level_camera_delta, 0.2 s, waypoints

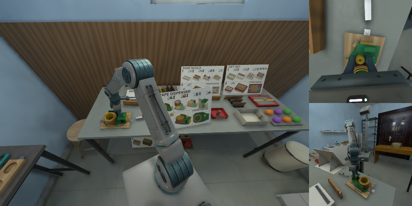R -275 644 516, 0 100 0, 26 0 -97, 33. Base. Head -25 46. Camera 732, 0 72 70, 100 0 0

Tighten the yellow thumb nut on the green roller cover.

R499501499500408500500 B500500499 E499500
